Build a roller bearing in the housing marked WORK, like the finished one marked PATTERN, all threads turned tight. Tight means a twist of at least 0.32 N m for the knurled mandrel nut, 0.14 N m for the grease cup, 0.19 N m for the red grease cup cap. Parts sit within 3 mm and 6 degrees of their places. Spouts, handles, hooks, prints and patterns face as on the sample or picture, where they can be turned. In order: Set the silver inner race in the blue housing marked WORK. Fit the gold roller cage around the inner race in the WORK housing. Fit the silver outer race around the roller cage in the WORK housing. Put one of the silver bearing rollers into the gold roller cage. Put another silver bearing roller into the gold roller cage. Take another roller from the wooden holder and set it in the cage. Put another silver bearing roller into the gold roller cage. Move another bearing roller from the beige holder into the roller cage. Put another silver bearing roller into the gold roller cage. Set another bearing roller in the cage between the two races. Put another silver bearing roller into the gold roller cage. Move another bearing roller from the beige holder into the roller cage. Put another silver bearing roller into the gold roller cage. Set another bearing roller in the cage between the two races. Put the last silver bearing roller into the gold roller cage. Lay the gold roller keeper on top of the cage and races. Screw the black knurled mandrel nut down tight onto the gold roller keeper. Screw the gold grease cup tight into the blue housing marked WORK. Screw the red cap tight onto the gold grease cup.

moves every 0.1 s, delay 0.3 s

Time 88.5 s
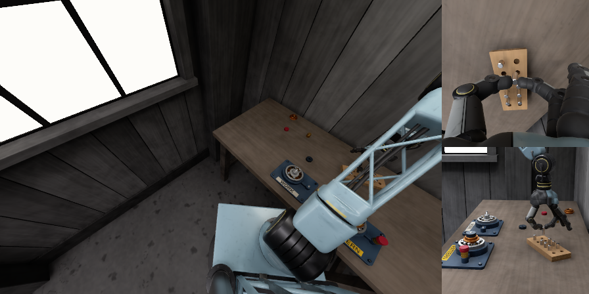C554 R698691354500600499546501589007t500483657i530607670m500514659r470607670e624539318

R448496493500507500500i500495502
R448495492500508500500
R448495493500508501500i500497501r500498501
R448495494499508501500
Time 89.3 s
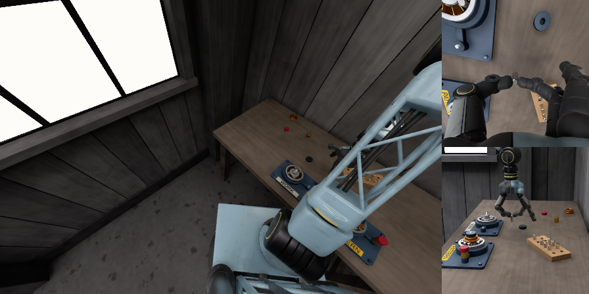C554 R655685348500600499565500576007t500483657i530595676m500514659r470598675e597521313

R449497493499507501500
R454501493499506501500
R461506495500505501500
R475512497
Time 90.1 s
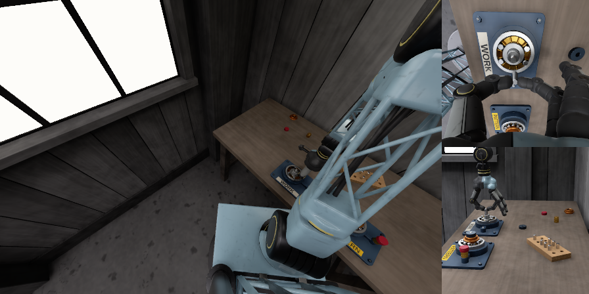C554 R616685342500600499579500562007t500483657i530595676m500514659r470597676e577513307

hold
hold
R500504500
R500509500
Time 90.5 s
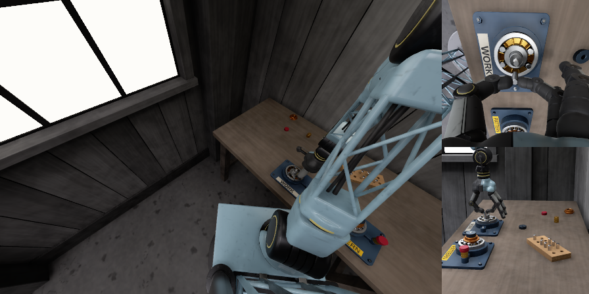C554 R615688342500600499579501562007t500483657i530595676m500514659r470597676e578514309

R500510501
R500509500
R500508500
R500509500
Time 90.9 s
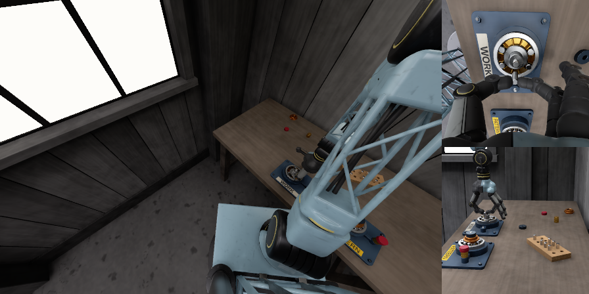C554 R615690342500600499579501562007t500483657i530595676m500514659r470597676e580515311

R500510500
R500509499t500505497m500492496
R500505499t500502499m500497499
Rt500499500m500500501
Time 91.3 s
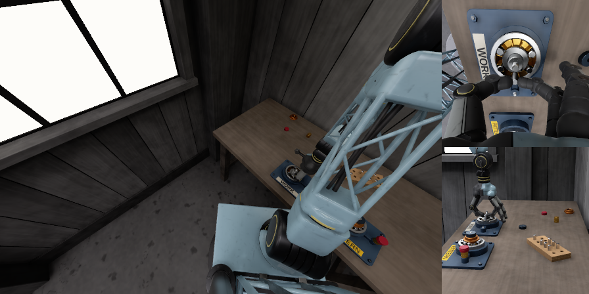C554 R615694342500600499579501562007t500483657i530595676m500514659r470597676e582517314

Rm500501500
Rt500499500
Rt500499500m500501499
Rt500497499m500503499
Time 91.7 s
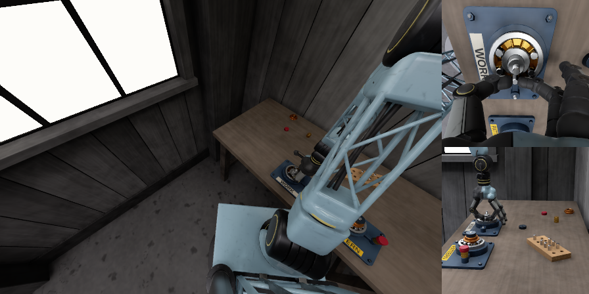C554 R615696342499600499579501562009t500483658i530595676m500514660r470597676e584518316

Rt500495499m500504499
Rt500496500i500507497m500504500r500506497
Rt500498501i500518490r500516491
Ri500520488r500516490
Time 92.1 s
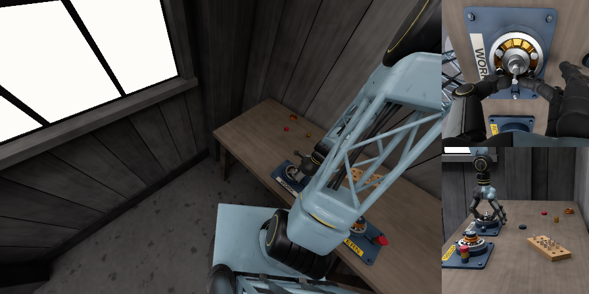C554 R615696342499600499579501562012t500481658i530595676m500516660r470597676e584518316

Ri500518488r500513491
Ri500513490r500506495
Ri500509493r500508494
Rr500507494
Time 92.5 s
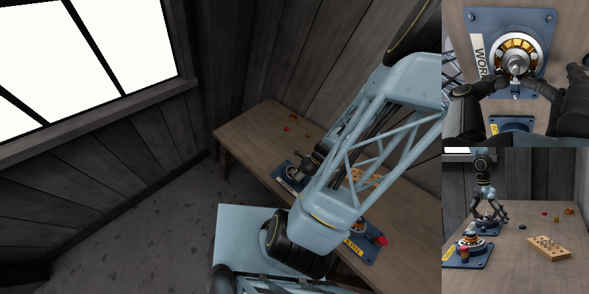C554 R615696342499600499579501562019t500477658i530610668m500520659r470611668e584518316

R500498500i500503497m500500501r500506495
R500491500r500507494
R502483501i500501499r500508493
R514478502
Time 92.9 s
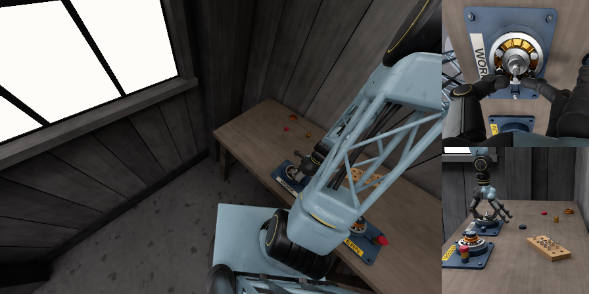C554 R615696342499600499579501562019t500477658i530623658m500520659r470616665e584518316

R528479503500501500500
R542488503500502500500
R549496504500502500500
R553501505499502500500e522512513
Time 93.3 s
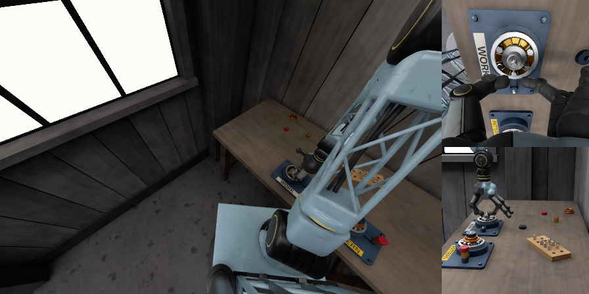C554 R618690342500600499579501562019t500477658i530625657m500520660r470623658e581515311

R553501505500502500500e523513514
R552501506500502499500e525513511
R553501505500503499500e526514510
R552502504
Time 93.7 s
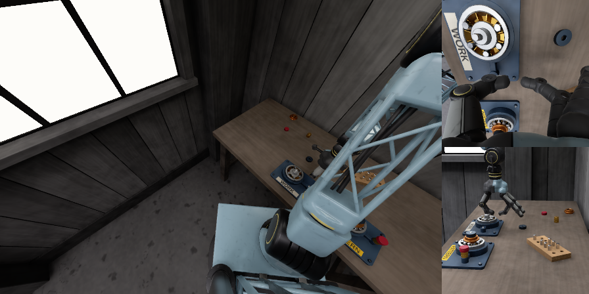C554 R637687344499600499580501560019t500477658i530625657m500520660r470625657e588518312

R552501505500502499500
R552501505500502499500
R552501505501503499500
R552501505
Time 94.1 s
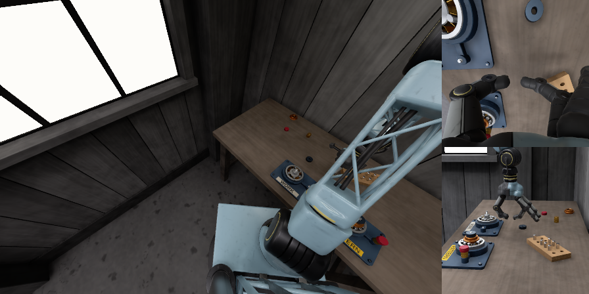C554 R660688346499600499582502557019t500477658i530625657m500520660r470625657e600524317

R553501505500502499500
R553501505500502499500
R551502505500502499500
R546506504501502499500
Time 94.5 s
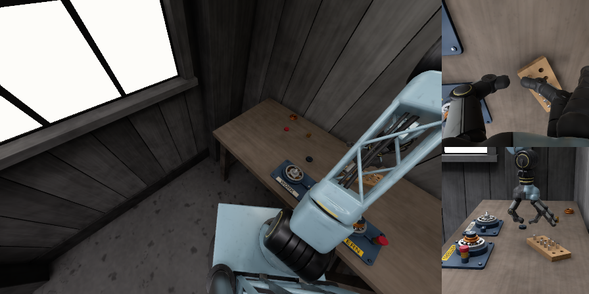C554 R683688349499600499584501554019t500477658i530625657m500520660r470625657e612532320

R538511504
R524515503500501499500
R511515501
R502510501
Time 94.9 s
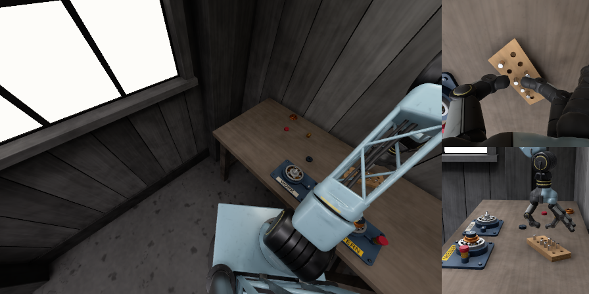C554 R705690351499600499586502551019t500477658i530625657m500520660r470625657e624542323

hold
hold
hold
hold
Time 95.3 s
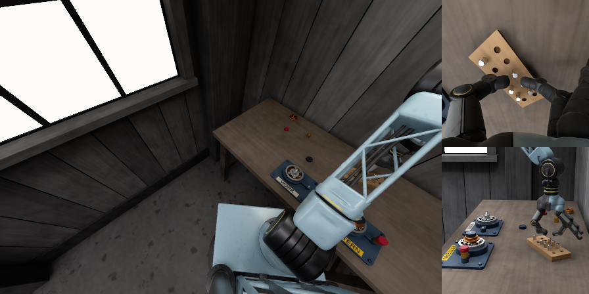C554 R711695351499600498586501551019t500477658i530625657m500520660r470625657e629548325

hold
R500506500
R500512500
R500514500
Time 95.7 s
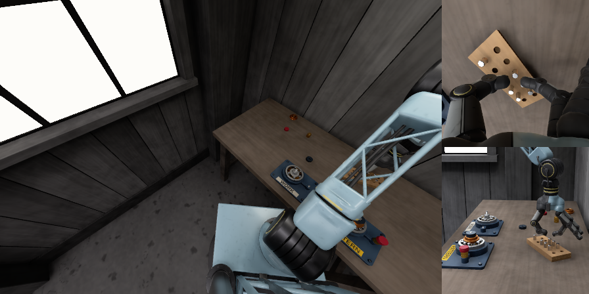C554 R711696351500600499586501551019t500477658i530625657m500520660r470625657e629548325

R500511500
R500506500501500500500
hold
hold
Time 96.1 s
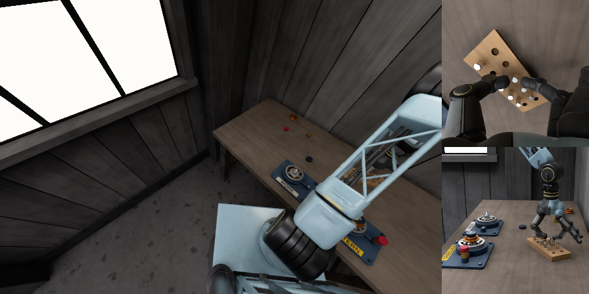C554 R711700351500600498586501551019t500477658i530625657m500520660r470625657e631550326

Rt500502500m500498500
Rt500505500m500495500
Rt500505500m500495500
Rt500505500m500495500
R500500500t500504500m500495500
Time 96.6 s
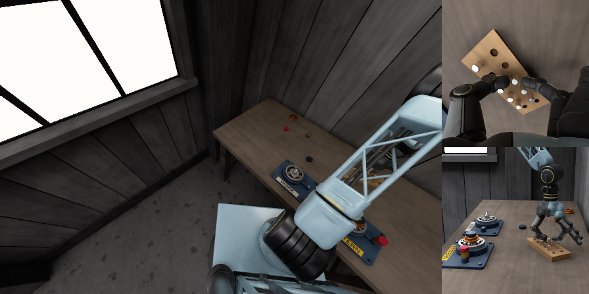C554 R711701351500600499586501551019t500478658i530625657m500520660r470625657e632551326

Rt500500499m500497498r500499501
Rt500502497i500495505m500493495r500495505
Rt500505496i500493506m500489493r500493506
R500499500t500506496i500493506r500493506
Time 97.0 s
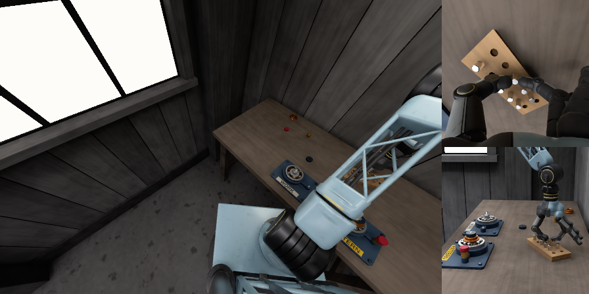C554 R711701352500600499586501551009t500482658i530625657m500515661r470625657e632551326

R500491500t500507497i500492506r500492506
R499482500i500492506m500490496r500492506
R495475500i500492506r500492506
R490473500i500492505m500490495r500492505
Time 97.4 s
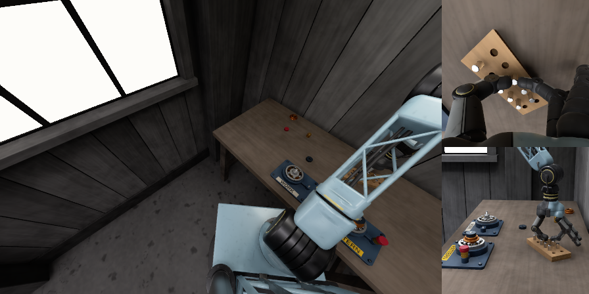C554 R711701351500600499586501551008t500482657i530620661m500513659r470620661e632551326

R475477501499499500500i500492505r500492505
R459482502i500492505r500493504
R449489502500498501500i500492504r500493504
R446494502500498501500
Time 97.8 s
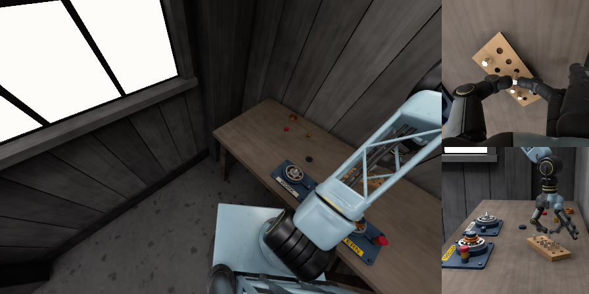C554 R709692351500600499586500551007t500483657i530610669m500513660r470610669e627545324

R445497501500498500500i500496502r500495502
R445496502500498500500i500495502
R445496502499498501500r500497501
R446497502499498501500r500496502
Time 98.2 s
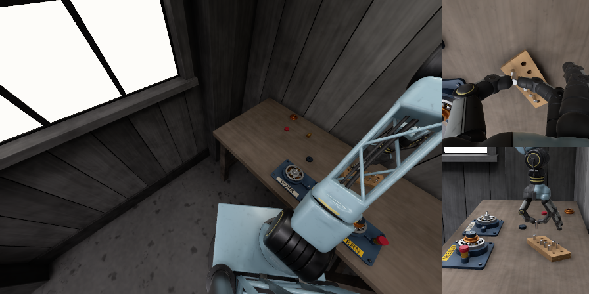C554 R689687352500600499585501553007t500483657i530600674m500513660r470601674e614534322

R445497503500498501500
R444496502500498501500
R445497502500498501500
R445498503500498501500
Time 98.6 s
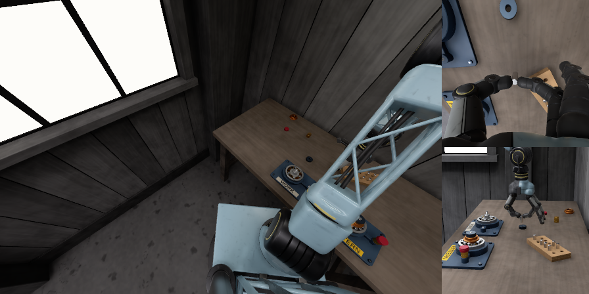C554 R666685353500600499583500555007t500483657i530595676m500513660r470597675e600526319

R445497502499498501500
R445496501499497500500
R445497502
R446498502500498501500
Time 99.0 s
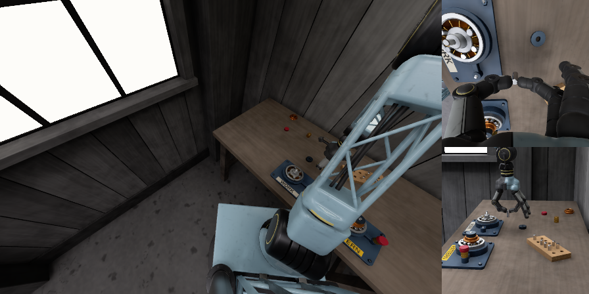C554 R642684354500600500582500558007t500483657i530595676m500513660r470594677e588519315

R451501502
R458506502500499501500
R473513501
R487516501
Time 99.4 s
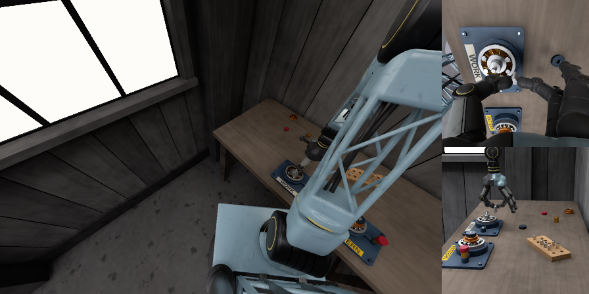C554 R618683355501600499580500560007t500483657i530595676m500513660r470594677e575514311

R496511500
hold
hold
hold
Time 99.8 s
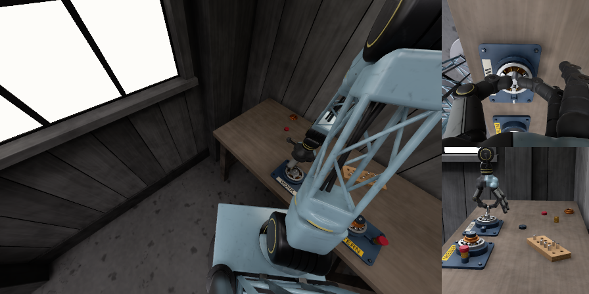C554 R606687355500600499579500561007t500483657i530595676m500513660r470594677e571515314

R501500501
hold
hold
R501500501
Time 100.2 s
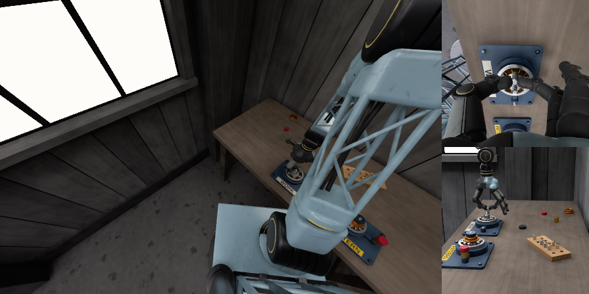C554 R605688355500600499579501561007t500483657i530595676m500513660r470594677e572515315

hold
hold
hold
R499504499500499500500
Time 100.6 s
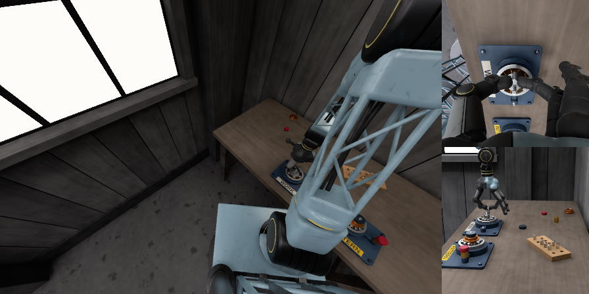C554 R606688355500600499579501561007t500483657i530595676m500513660r470594677e572515315

R499508499
R499509500
R499509500
R500509500
R500509500
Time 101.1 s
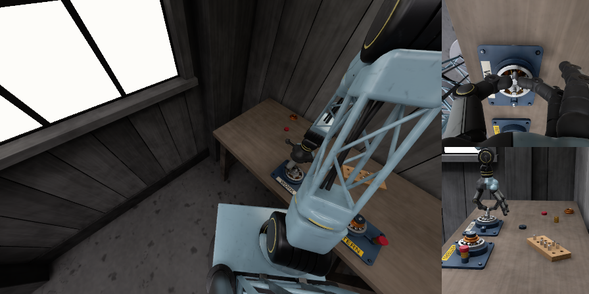C554 R605690355500600499579501562007t500483657i530595676m500513660r470594677e573516316

R500509500
R500508500t500505497m500492496
R500505500t500502499m500497499
Rt500499500m500501500
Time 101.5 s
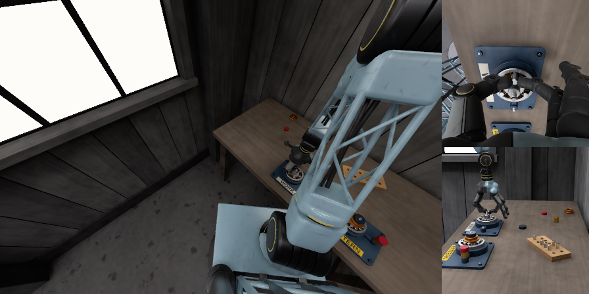C554 R605694355500600499579501562007t500483657i530595676m500513660r470594677e575518320

hold
Rt500499500
Rt500499500m500500499
Rt500497500m500503500
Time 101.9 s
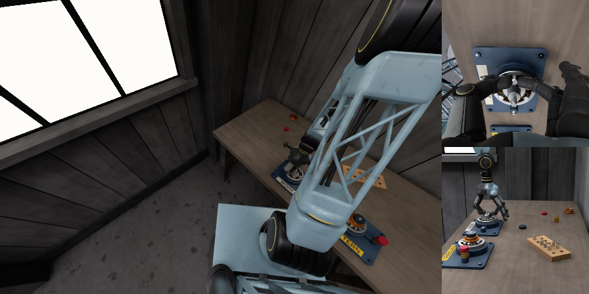C554 R605696355500600499579501562009t500482658i530595676m500514660r470594677e576520322

Rt500495499m500504499
Rt500496500i500502499m500504500r500502499
Rt500499500i500515492m500503500r500516491
Ri500517491r500517491
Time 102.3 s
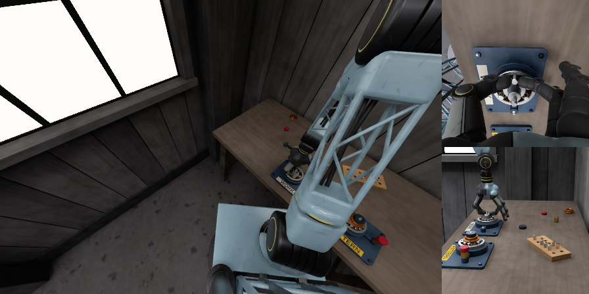C554 R605696355500600499579501562012t500480658i530595676m500516660r470594677e576520322

Ri500516490r500516490
Ri500515489r500516489
Ri500513490r500513490
Ri500509493r500510492
